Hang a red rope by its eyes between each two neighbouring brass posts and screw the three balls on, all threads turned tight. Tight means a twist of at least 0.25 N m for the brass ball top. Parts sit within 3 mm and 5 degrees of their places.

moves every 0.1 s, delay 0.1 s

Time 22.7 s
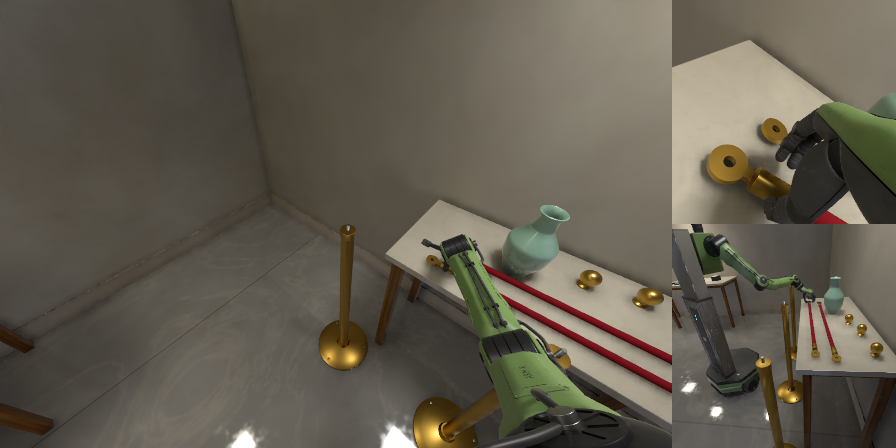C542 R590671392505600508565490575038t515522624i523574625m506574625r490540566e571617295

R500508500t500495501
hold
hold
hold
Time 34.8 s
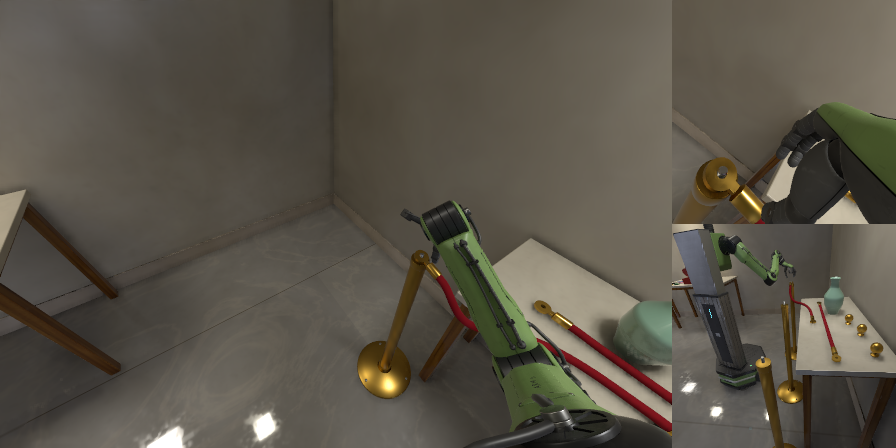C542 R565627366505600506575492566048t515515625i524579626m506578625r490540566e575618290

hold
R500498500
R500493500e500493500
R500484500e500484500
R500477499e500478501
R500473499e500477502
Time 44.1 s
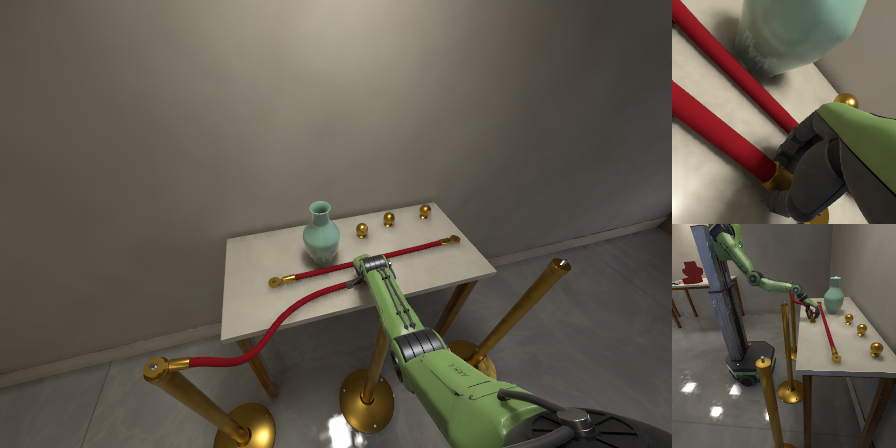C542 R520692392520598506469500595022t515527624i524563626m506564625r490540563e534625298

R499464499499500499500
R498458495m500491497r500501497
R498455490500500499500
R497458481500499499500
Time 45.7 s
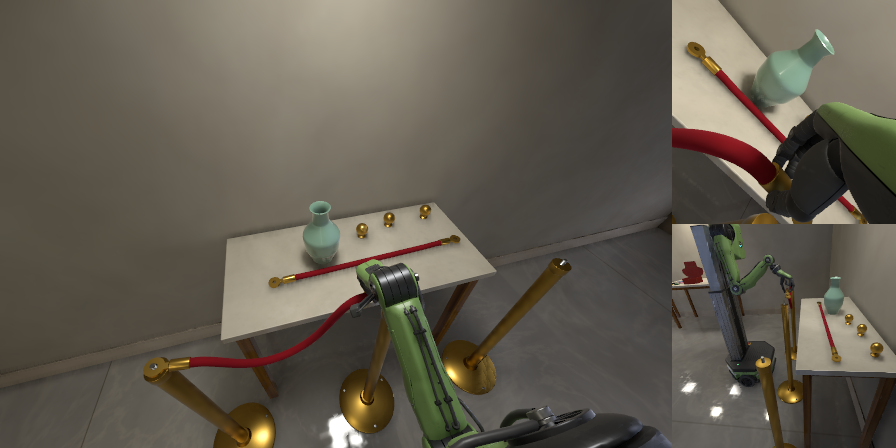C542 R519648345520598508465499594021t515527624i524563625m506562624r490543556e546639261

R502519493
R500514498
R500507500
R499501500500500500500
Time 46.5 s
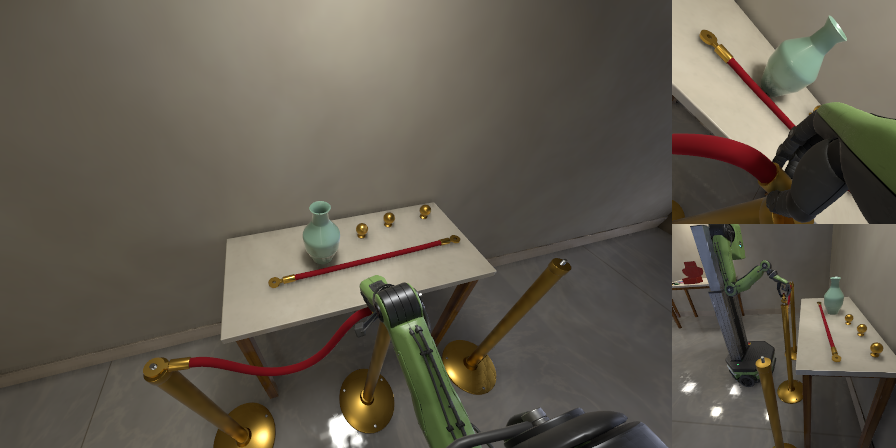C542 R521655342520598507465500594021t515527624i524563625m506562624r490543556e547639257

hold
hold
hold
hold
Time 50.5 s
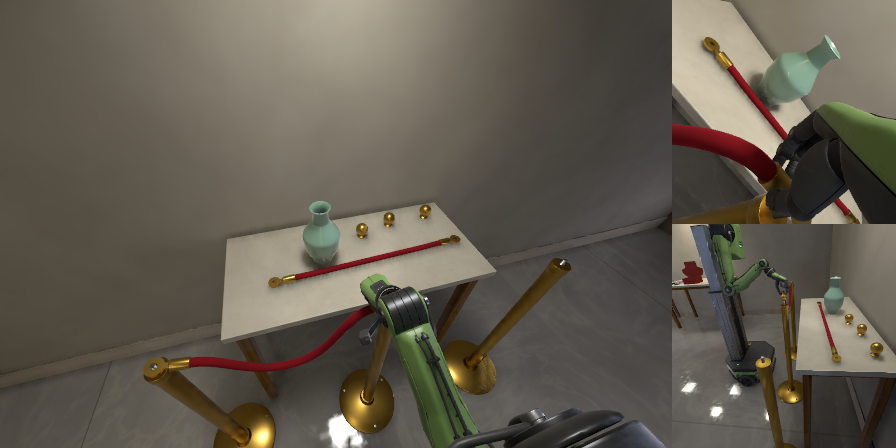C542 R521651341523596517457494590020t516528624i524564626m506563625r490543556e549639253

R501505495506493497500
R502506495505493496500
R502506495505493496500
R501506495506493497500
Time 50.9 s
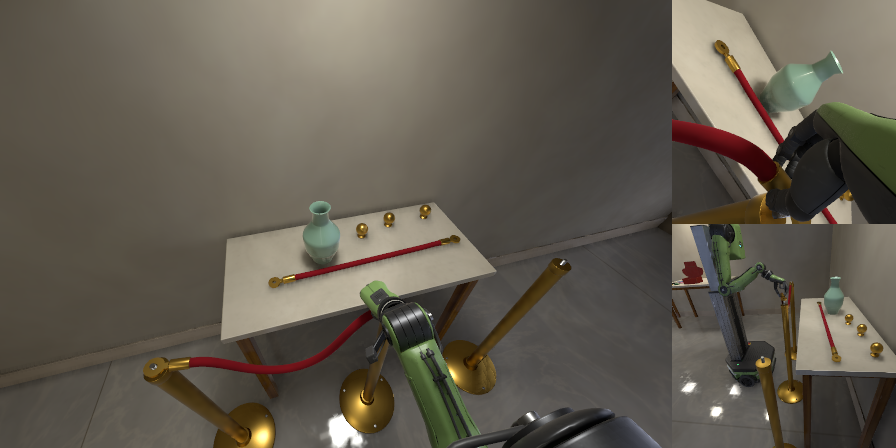C542 R522653340525593527448489585020t516528624i524564626m506563625r490543556e552639246

R501505495506494497500
R501504496505495497500
R501502498503497498500
R500501499
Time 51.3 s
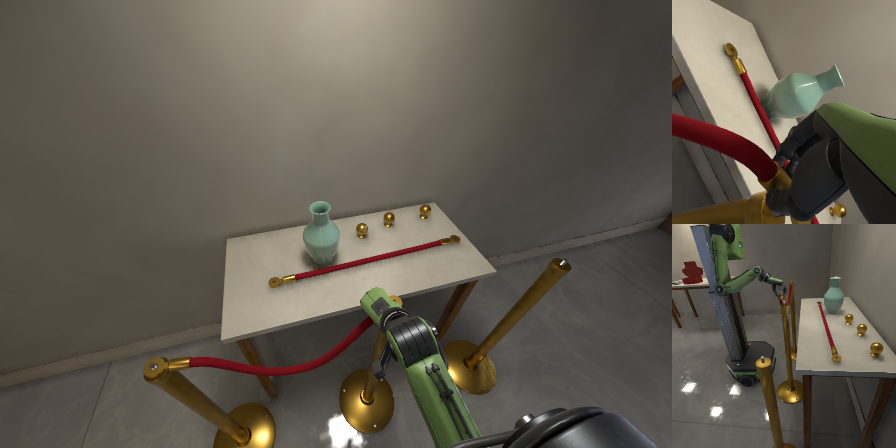C542 R523655338527589537440486579020t516528624i524564626m506563625r490543556e555637240

Rt502520493i497486495
hold
hold
R499500500499499499500
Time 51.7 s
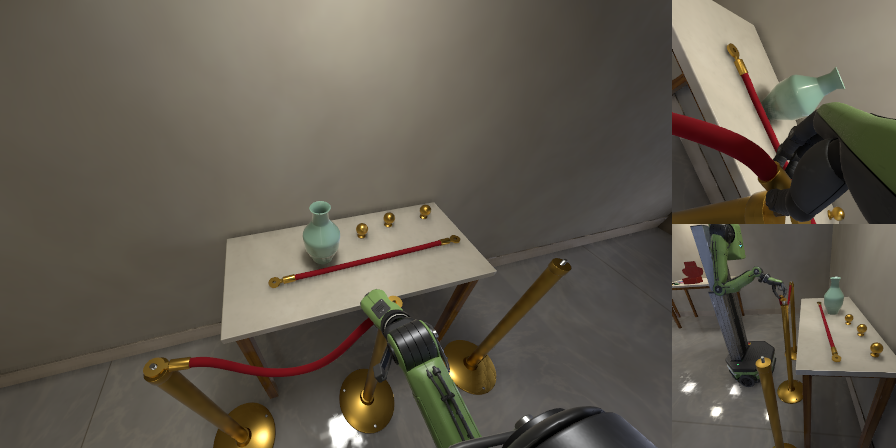C542 R523656338527589538439485578020t516528624i524564626m506563625r490543556e556637239

R498501500499498498500
R498502500
R499502500
R500503500t501520494
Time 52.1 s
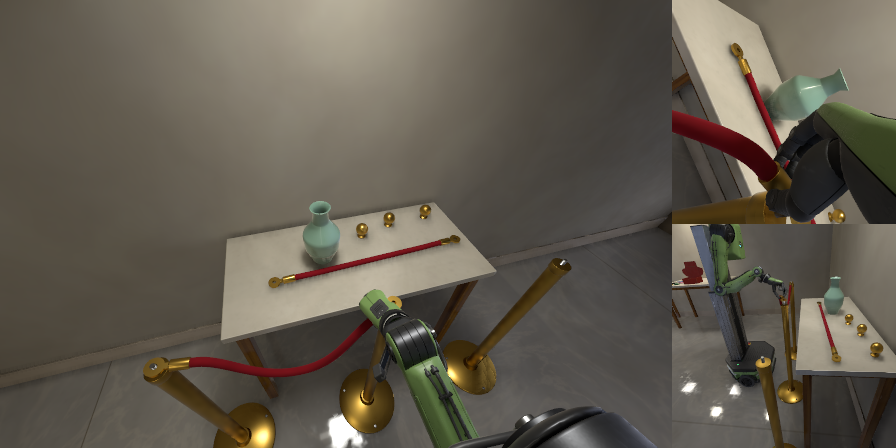C542 R523656338528588538438487577020t516528624i523564626m506563625r490543556e554638239

R500504499
R500505499
R500506500
R500507500
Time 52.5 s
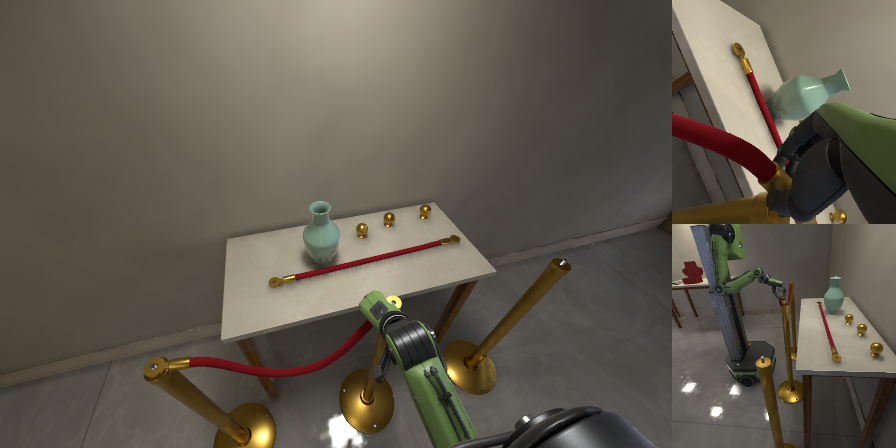C542 R523658338528588538438487577021t515527624i523564626m506563624r490543556e555638239

R500508500
R500508500500499500500
R500508499t501522493i499486496m500493498
R500509499t501506498i500497500m500494498
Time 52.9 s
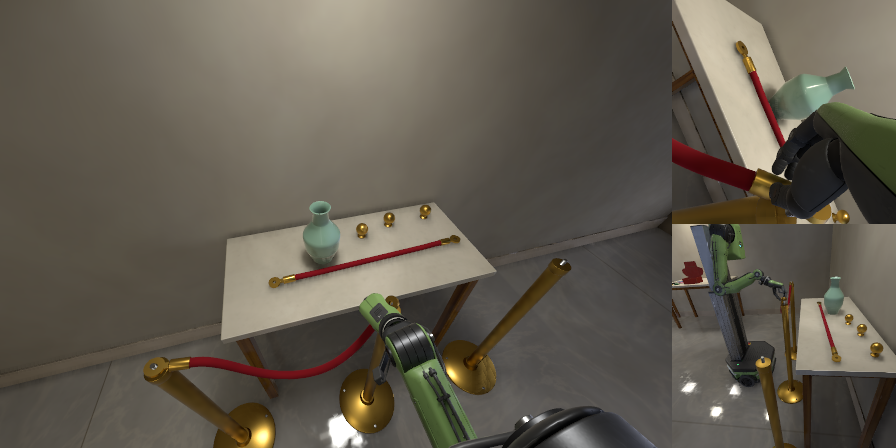C542 R523661338528588538437487577000t516541620i522553622m506559623r490543556e554637238

R500508500t501505499i500496500
Rt499489505i501504503m501502503r500497510
Rt499493504i501501502m501502503
Rt499496503i501499501m500501503
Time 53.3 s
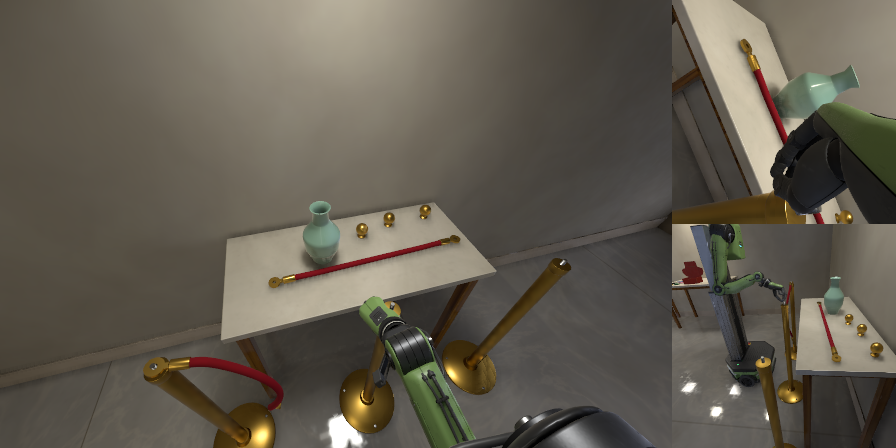C542 R523664338528588538437487577000t516542621i523553624m506554622r490542558e554637237

Rt500502501i500496500m500497501
Rt500504500i500496500m500496500
Rt500504500m500495500
Rt500504500
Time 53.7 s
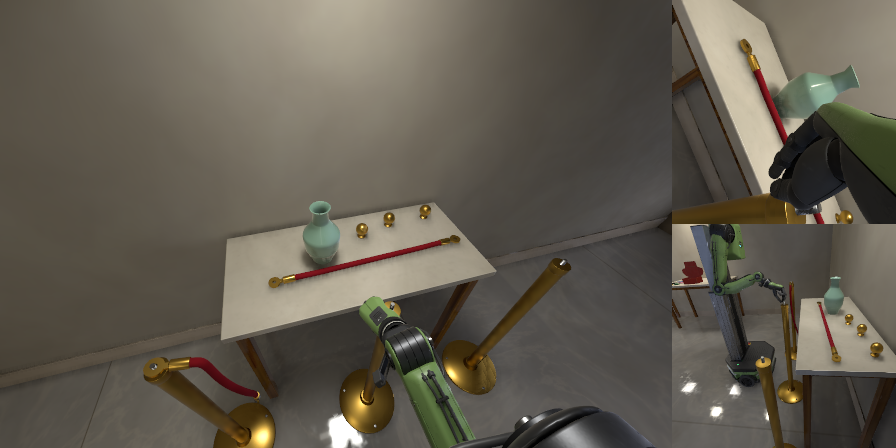C542 R523664338528588538437487577000t515539624i524552625m506554625r490540566e554637237

Rm499500500
Rt501508497i499495498m500496498r500500499
Rt502516494i498491497m499492496r500500497
Rt502519492i497490496m499490495
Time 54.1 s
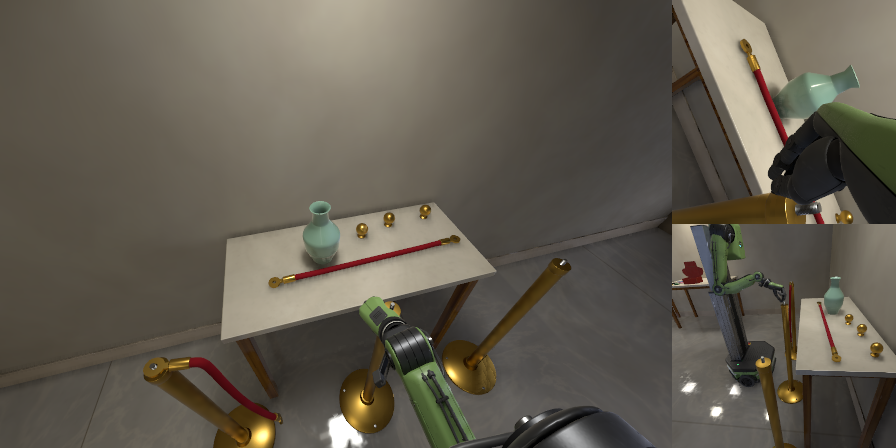C542 R523664338528588538437487577000t515542624i524550625m506551625r490540566e554637237

Rt501509497i498495498m500495498r500500497
Rt500501500i499499500m501499500r500500497
Rm501500500
Rt500502499i500498499r500501497
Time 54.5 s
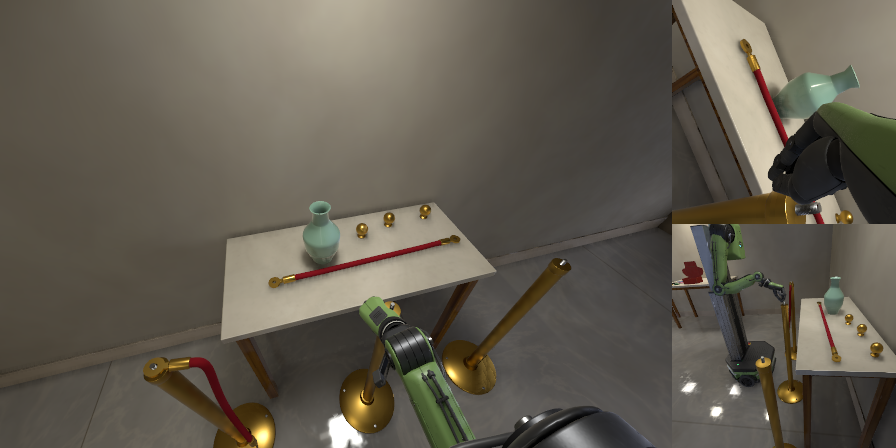C542 R523664338528588538437487577000t515543624i524550626m506550625r490540562e554637237

Rt500502499i500498499r500501499
Rr500501500
Rt500503499
hold
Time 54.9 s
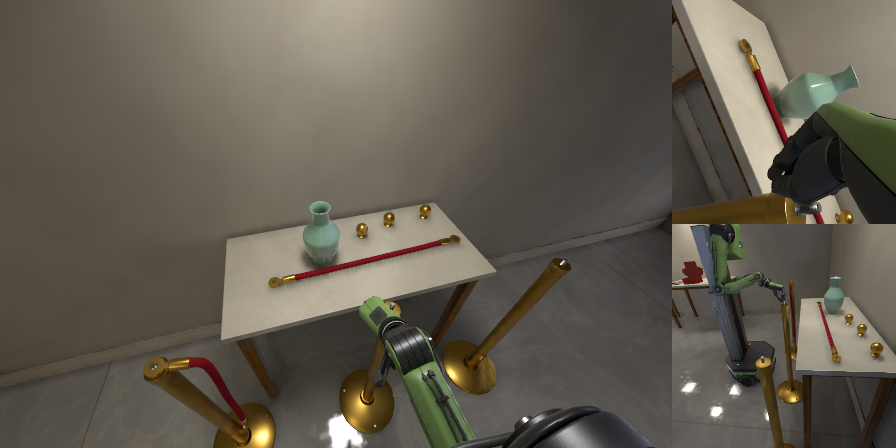C542 R523664338528588538437487577000t515542624i524550625m506550625r490541560e554637237

hold
hold
Ri499498499
Rt500504499m500498499
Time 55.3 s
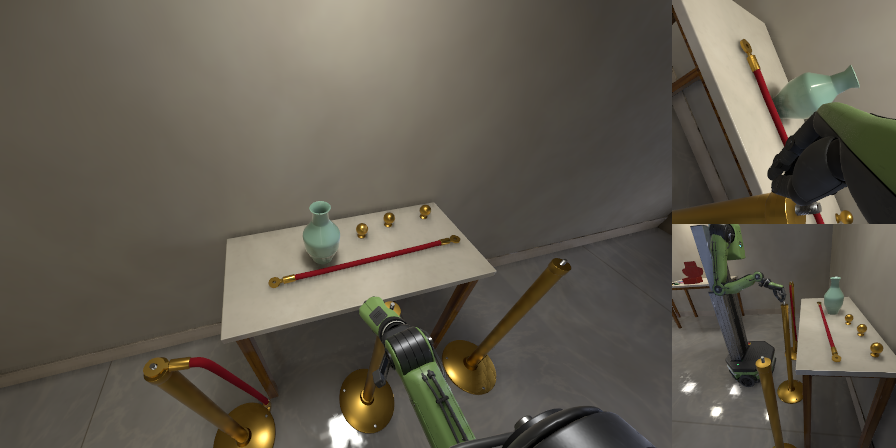C542 R523664338528588538437487577000t515542624i524550625m506550625r490541560e554637237

hold
hold
hold
hold
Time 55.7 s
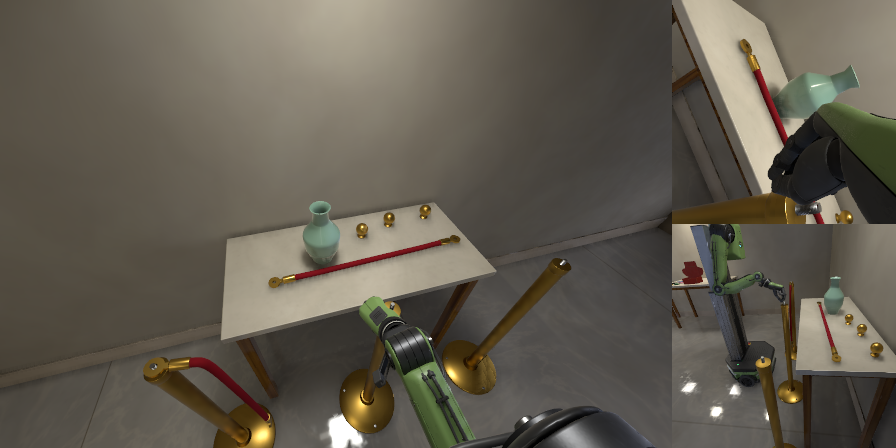C542 R523664338528588538437487577000t515542624i524550625m507550625r490541560e554637237

Rt500503499
hold
hold
hold
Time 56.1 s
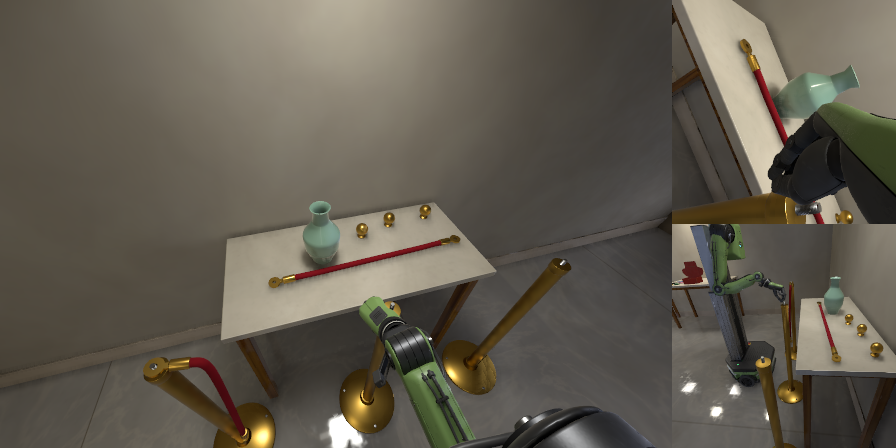C542 R523664338528588538437487577000t515542624i524550625m507550625r490541560e554637237

hold
hold
hold
hold
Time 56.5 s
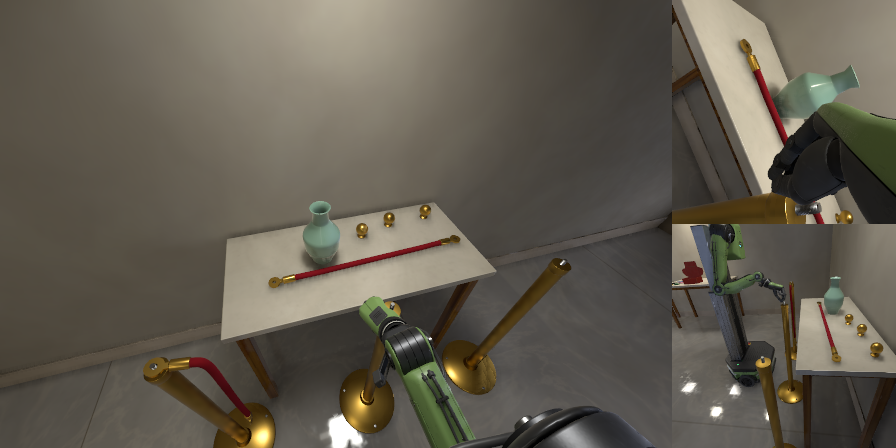C542 R523664338528588538437487577000t515542624i524550625m507550625r490541560e554637237

hold
hold
hold
Rm499499500
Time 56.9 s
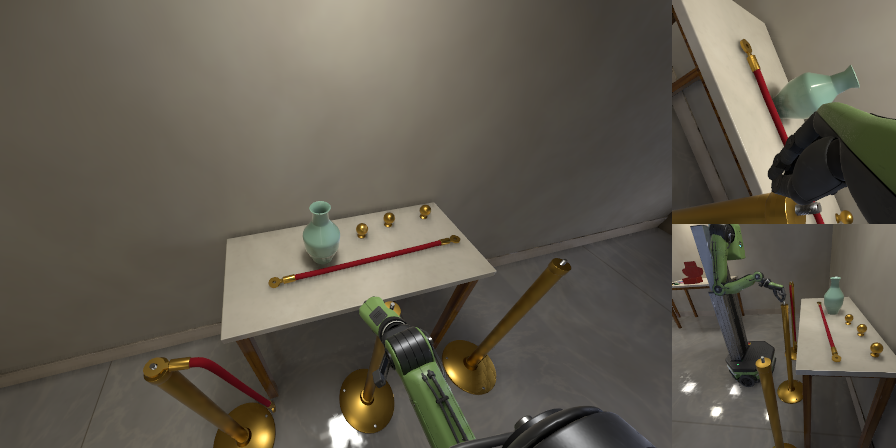C542 R523664338528588538437487577000t515542624i524550625m507550625r490541560e554637237

hold
hold
hold
Rm500498499
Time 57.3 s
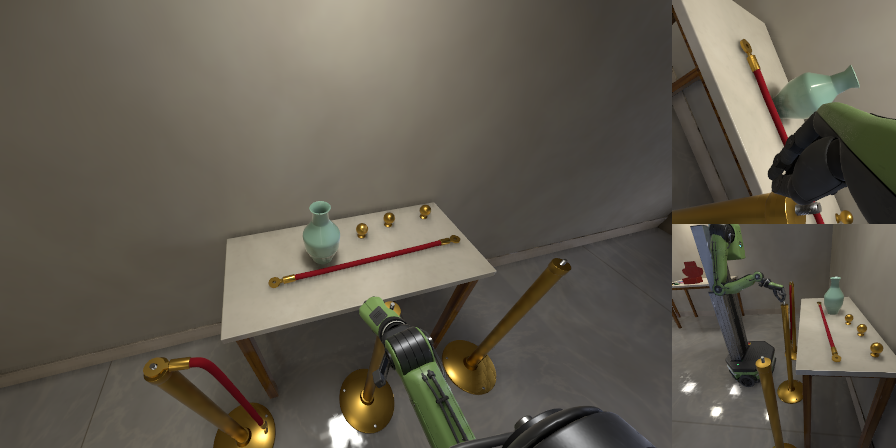C542 R523664338528588538437487577000t515542624i524550625m506551625r490541560e554637237

hold
hold
hold
hold
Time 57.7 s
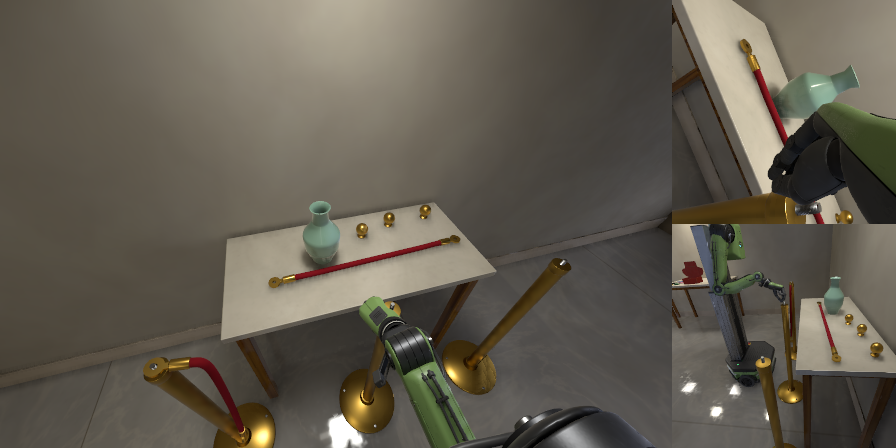C542 R523664338528588538437487577000t515542624i524550625m506550625r490541560e554637237

hold
hold
hold
hold
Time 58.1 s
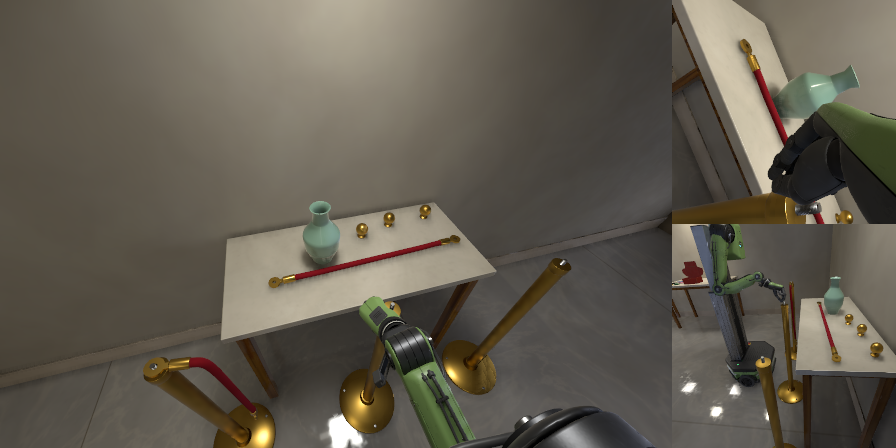C542 R523664338528588538437487577000t515542624i524550625m506550625r490541560e554637237

hold
hold
hold
hold
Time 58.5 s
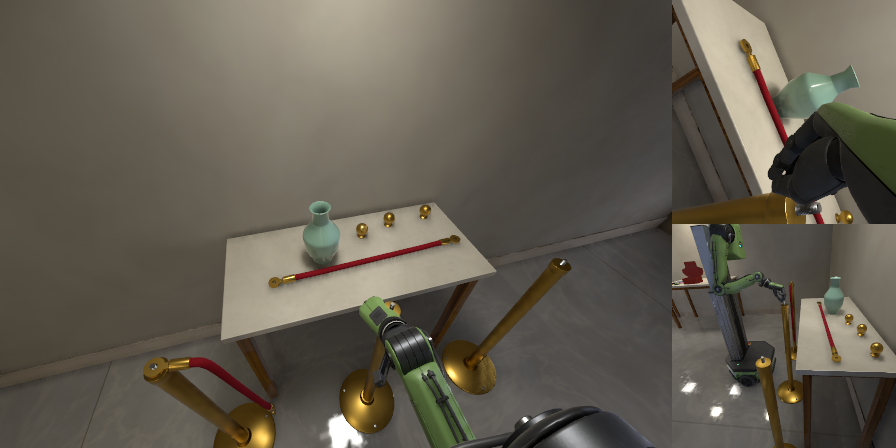C542 R523664338528588538437487577000t515542624i524550625m506550625r490541560e554637237

hold
hold
hold
hold
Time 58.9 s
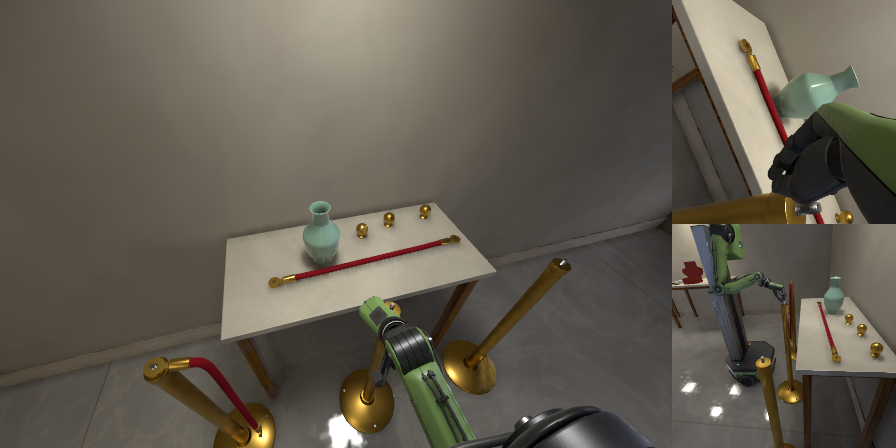C542 R523664338528588538437487577000t515542624i524550625m506550625r490541560e554637237

hold
hold
hold
hold
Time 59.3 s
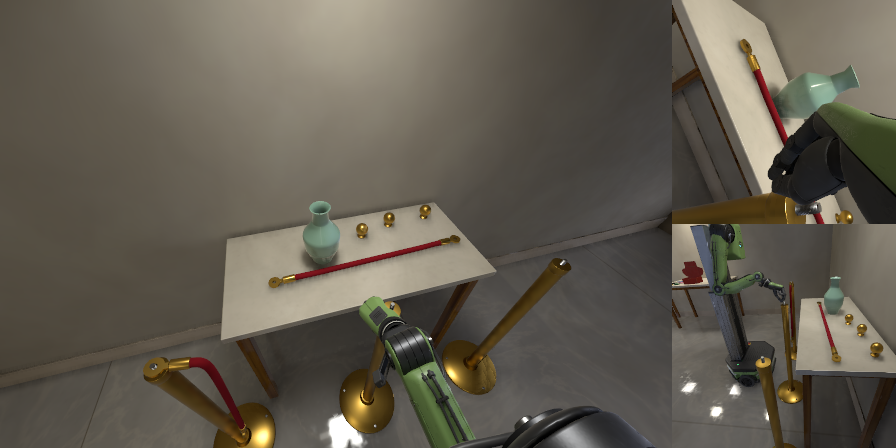C542 R523664338528588538437487577000t515542624i524550625m506550625r490541560e554637237

hold
hold
hold
hold
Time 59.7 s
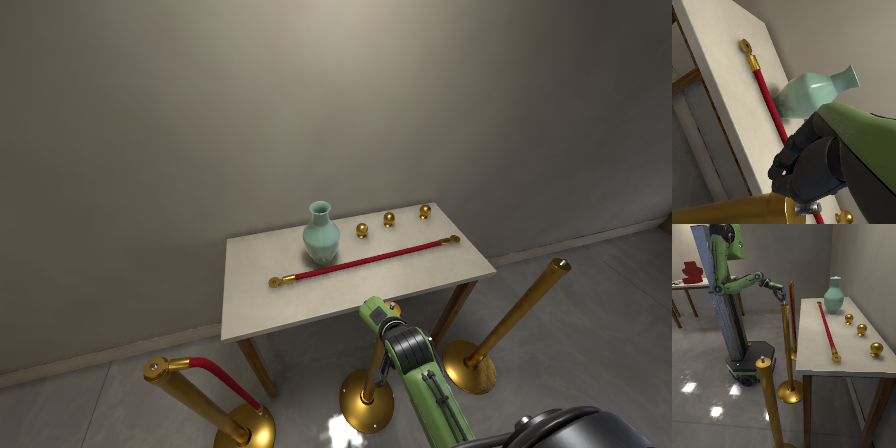C542 R523664338528588538437487577000t515542624i524550625m506550625r490541560e554637237

hold
hold
hold
hold
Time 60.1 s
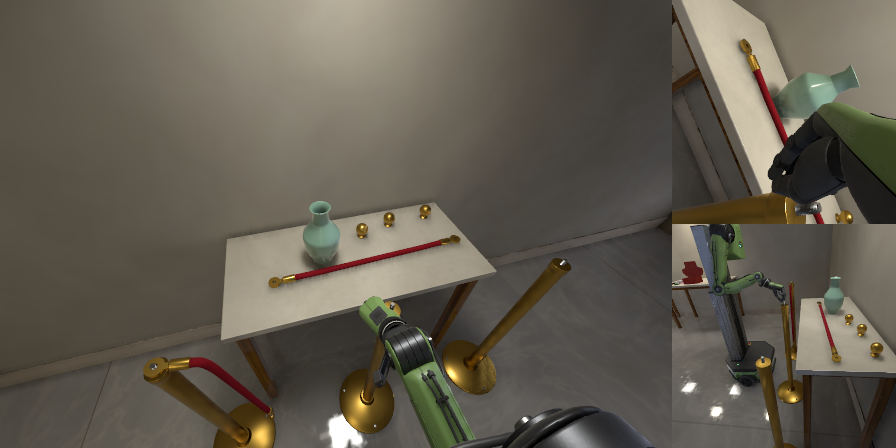C542 R523664338528588538437487577000t515542624i524550625m506550625r490541560e554637237

hold
hold
hold
hold
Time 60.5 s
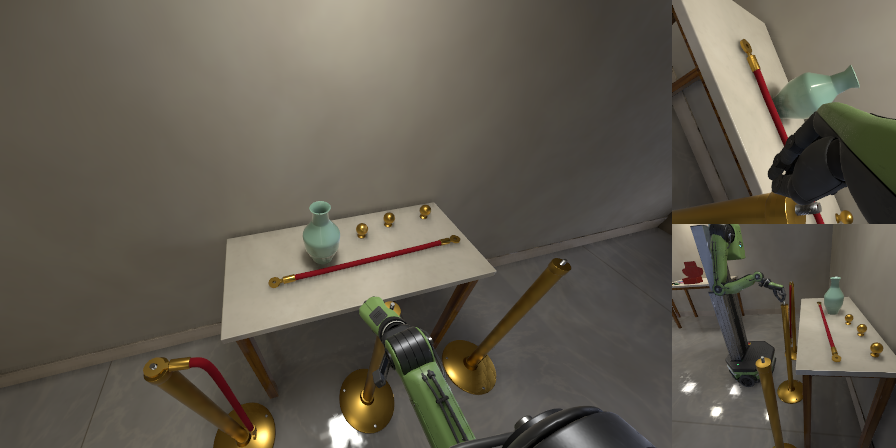C542 R523664338528588538437487577000t515542624i524550625m506550625r490541560e554637237

hold
hold
hold
hold
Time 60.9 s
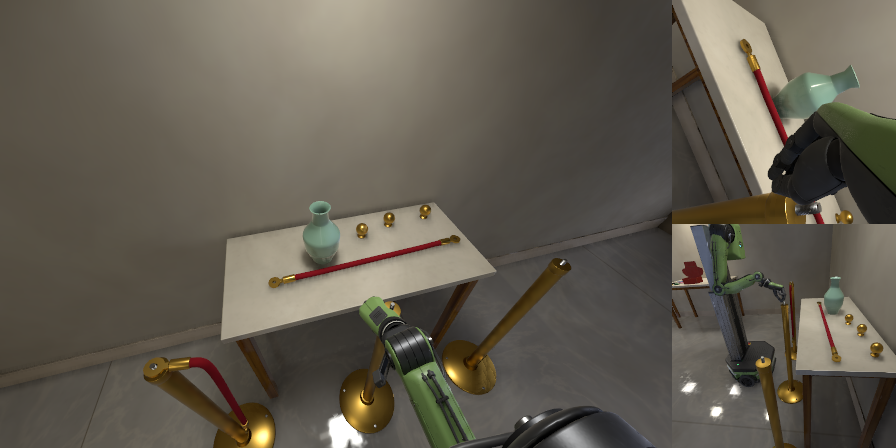C542 R523664338528588538437487577000t515542624i524550625m506550625r490541560e554637237

hold
hold
hold
hold
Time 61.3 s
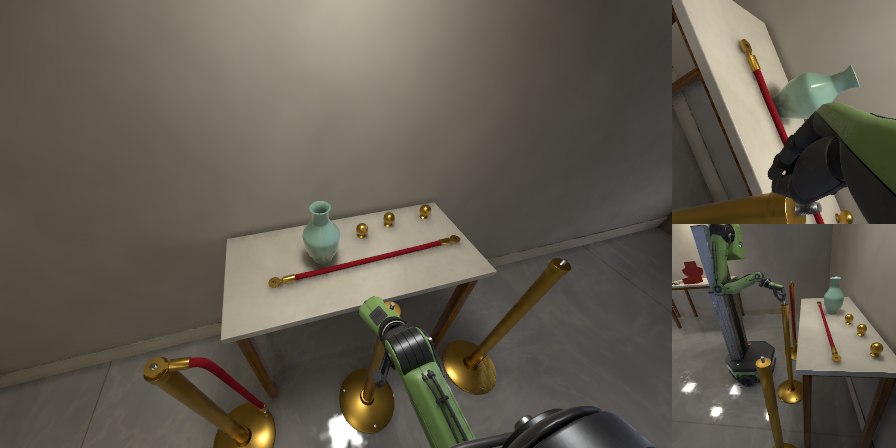C542 R523664338528588538437487577000t515542624i524550625m506550625r490541560e554637237

hold
hold
hold
hold
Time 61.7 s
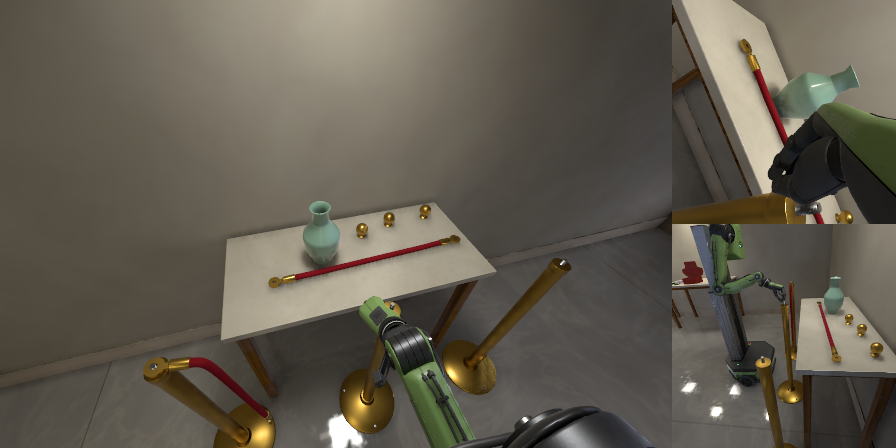C542 R523664338528588538437487577000t515542624i524550625m506550625r490541560e554637237

hold
hold
hold
hold
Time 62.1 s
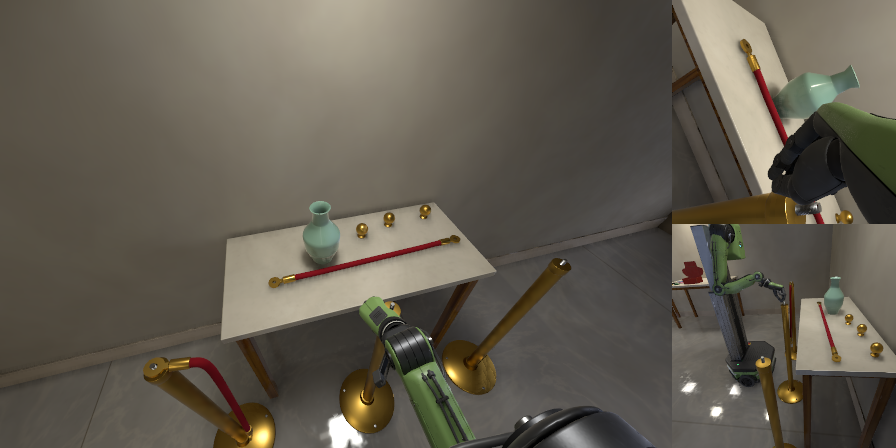C542 R523664338528588538437487577000t515542624i524550625m506550625r490541560e554637237

hold
hold
hold
hold
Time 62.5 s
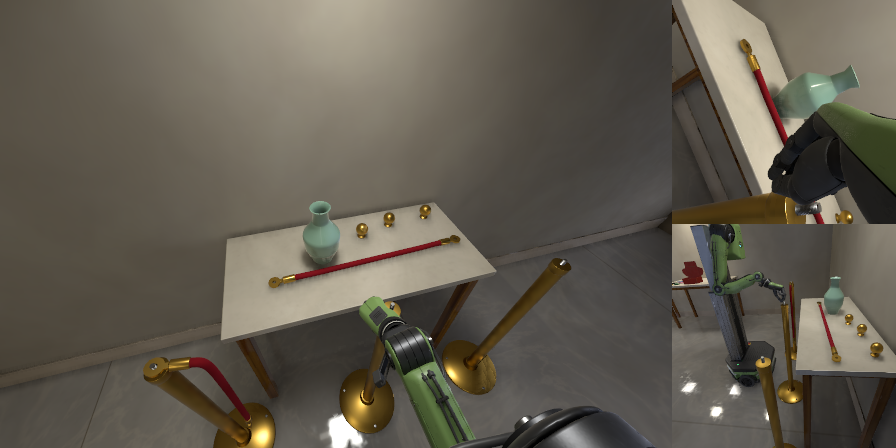C542 R523664338528588538437487577000t515542624i524550625m506550625r490541560e554637237

hold
hold
hold
hold
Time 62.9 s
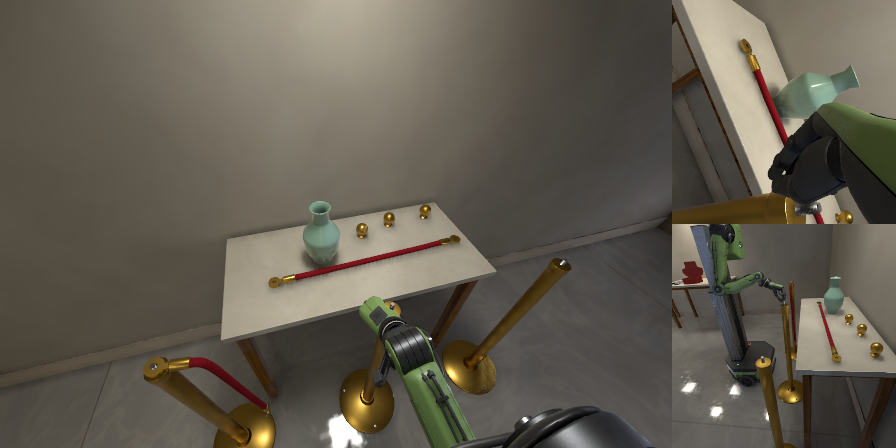C542 R523664338528588538437487577000t515542624i524550625m506550625r490541560e554637237

hold
hold
hold
hold
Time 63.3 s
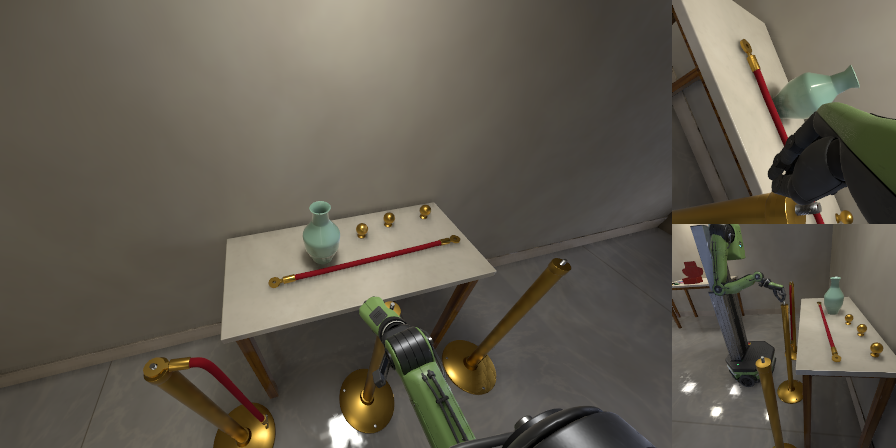C542 R523664338528588538437487577000t515542624i524550625m506550625r490541560e554637237

hold
hold
hold
hold
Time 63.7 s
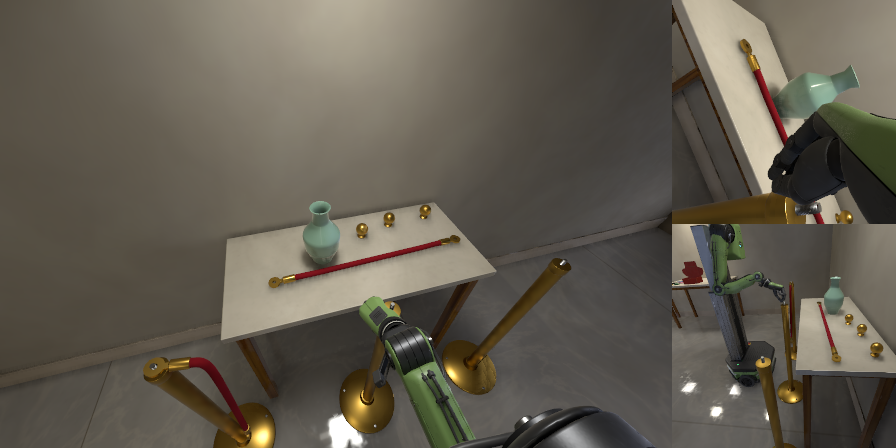C542 R523664338528588538437487577000t515542624i524550625m506550625r490541560e554637237

hold
hold
hold
hold
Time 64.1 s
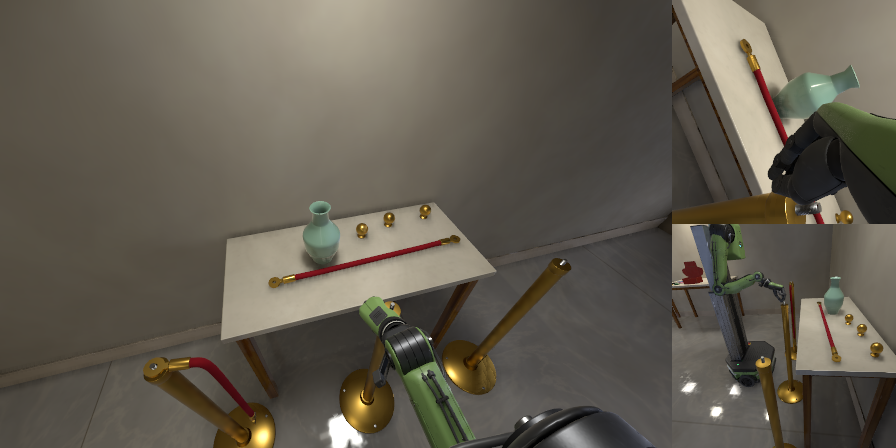C542 R523664338528588538437487577000t515542624i524550625m506550625r490541560e554637237

hold
hold
hold
hold
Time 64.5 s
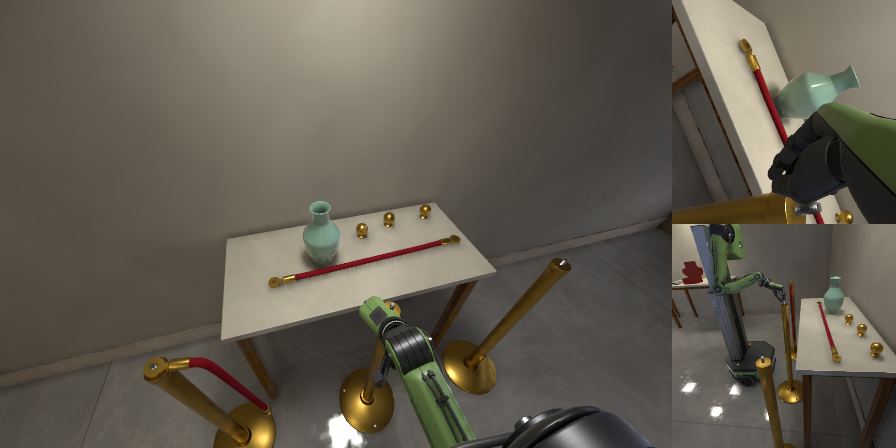C542 R523664338528588538437487577000t515542624i524550625m506550625r490541560e554637237

hold
hold
hold
hold
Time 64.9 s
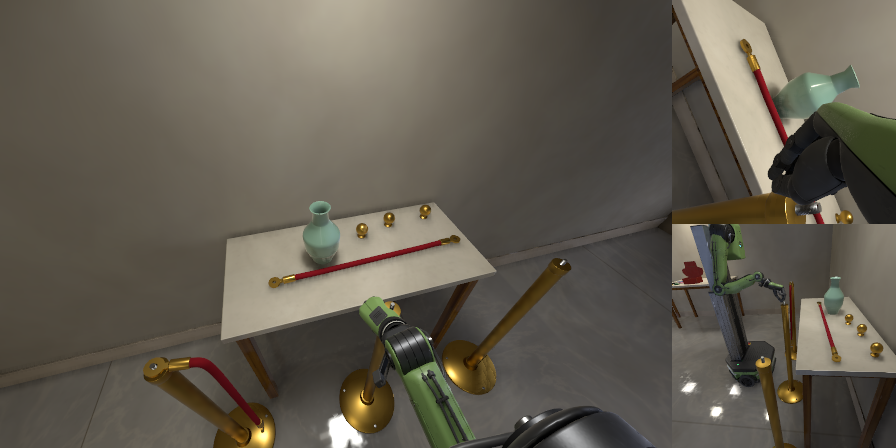C542 R523664338528588538437487577000t515542624i524550625m506550625r490541560e554637237

hold
hold
hold
hold
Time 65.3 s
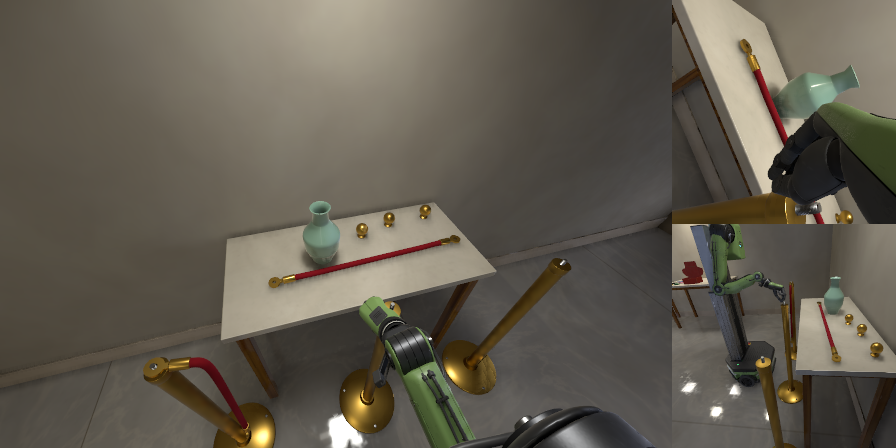C542 R523664338528588538437487577000t515542624i524550625m506550625r490541560e554637237

hold
hold
hold
hold
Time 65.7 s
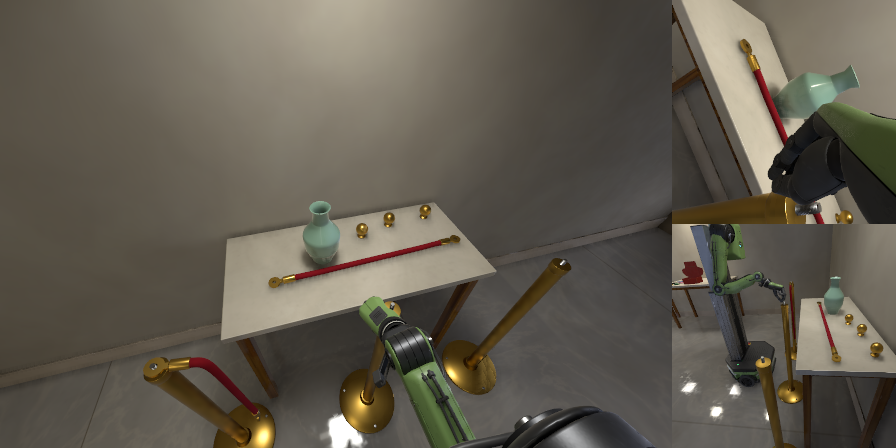C542 R523664338528588538437487577000t515542624i524550625m506550625r490541560e554637237

hold
hold
hold
hold
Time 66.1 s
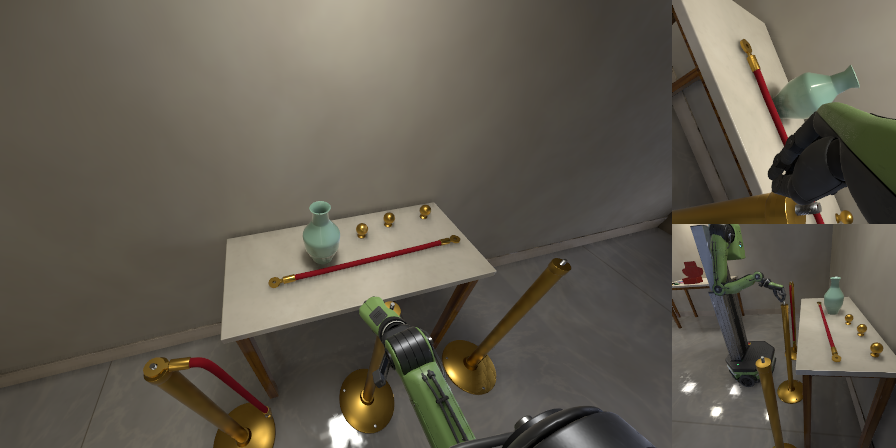C542 R523664338528588538437487577000t515542624i524550625m506550625r490541560e554637237

hold
hold
hold
hold
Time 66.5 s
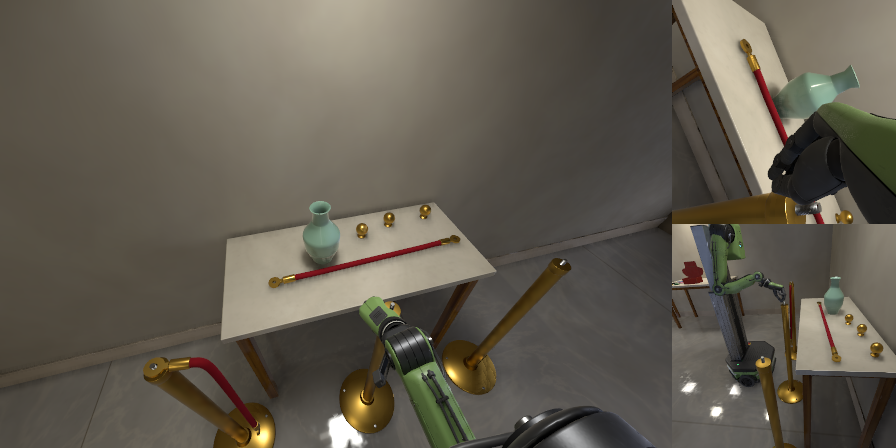C542 R523664338528588538437487577000t515542624i524550625m506550625r490541560e554637237

hold
hold
hold
hold
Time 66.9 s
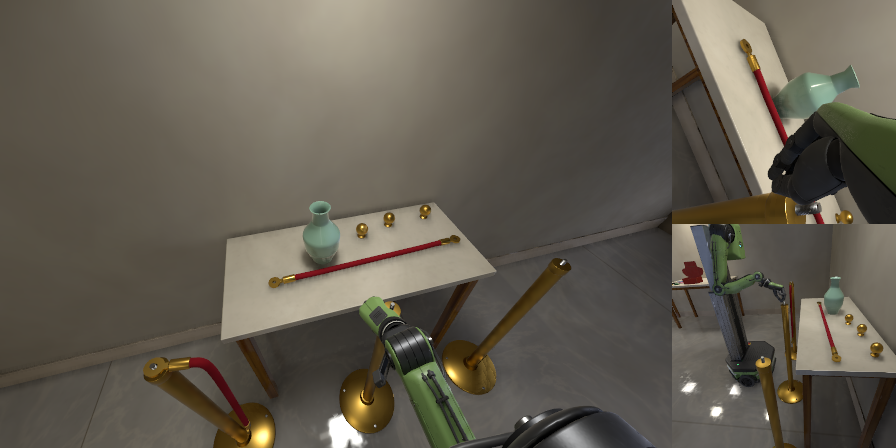C542 R523664338528588538437487577000t515542624i524550625m506550625r490541560e554637237

hold
hold
hold
hold
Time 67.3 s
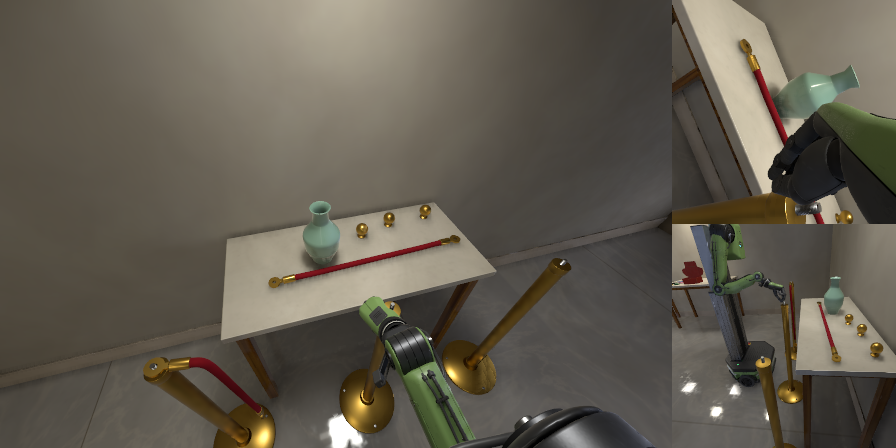C542 R523664338528588538437487577000t515542624i524550625m506550625r490541560e554637237

hold
hold
hold
hold
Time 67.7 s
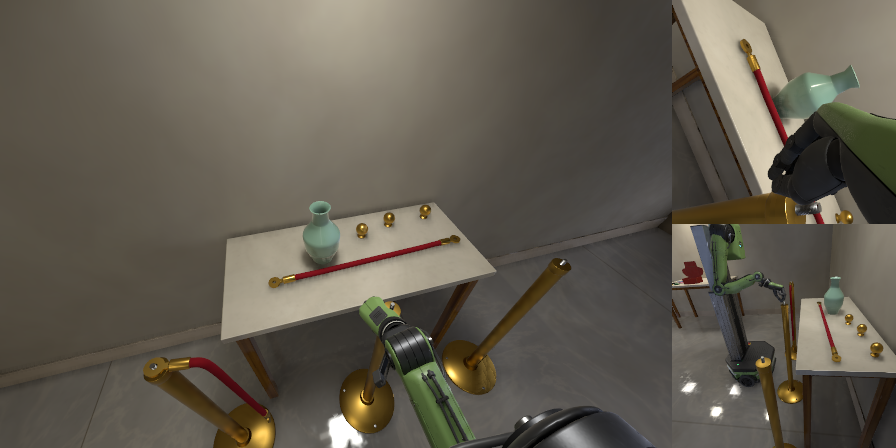C542 R523664338528588538437487577000t515542624i524550625m506550625r490541560e554637237

hold
hold
hold
hold
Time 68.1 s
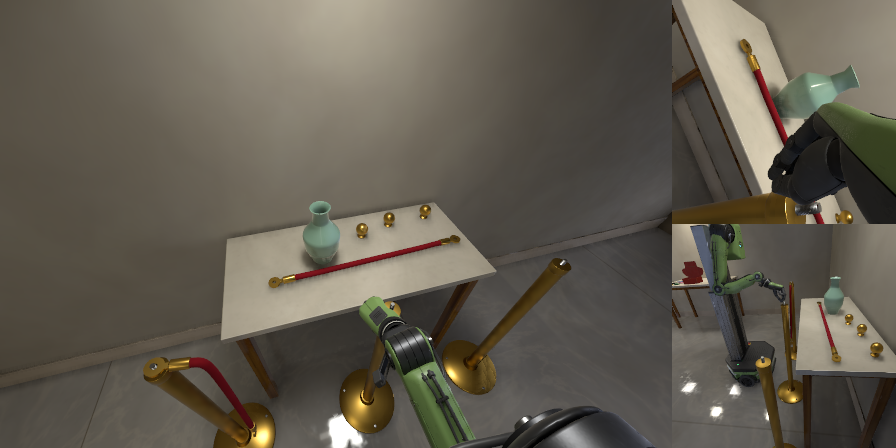C542 R523664338528588538437487577000t515542624i524550625m506550625r490541560e554637237

hold
hold
hold
hold
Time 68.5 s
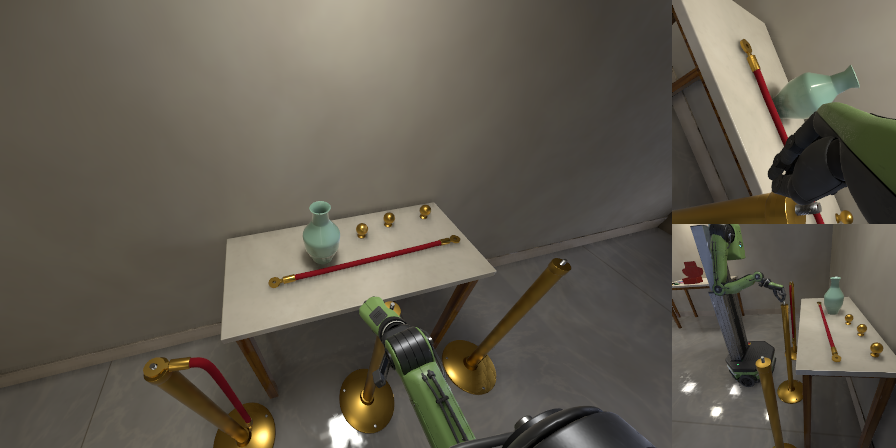C542 R523664338528588538437487577000t515542624i524550625m506550625r490541560e554637237

hold
hold
hold
hold
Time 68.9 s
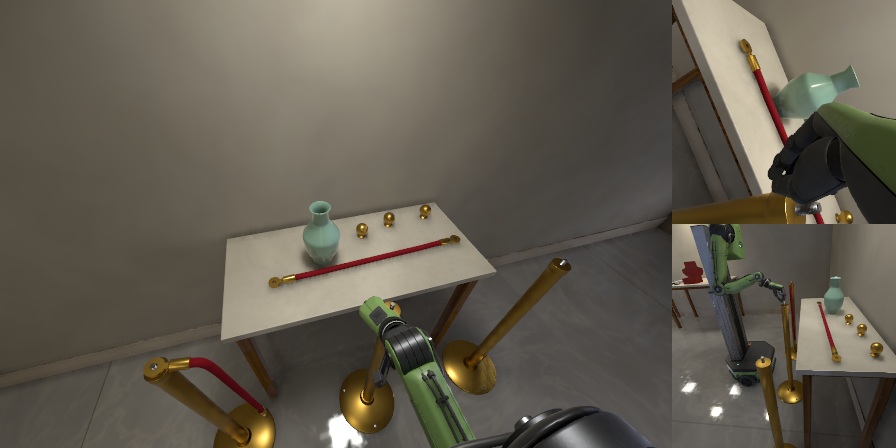C542 R523664338528588538437487577000t515542624i524550625m506550625r490541560e554637237

hold
hold
hold
hold
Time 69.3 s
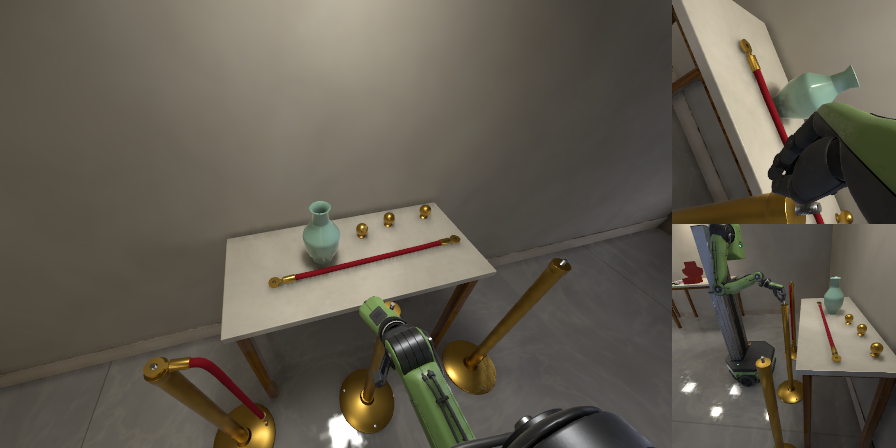C542 R523664338528588538437487577000t515542624i524550625m506550625r490541560e554637237

hold
hold
hold
hold
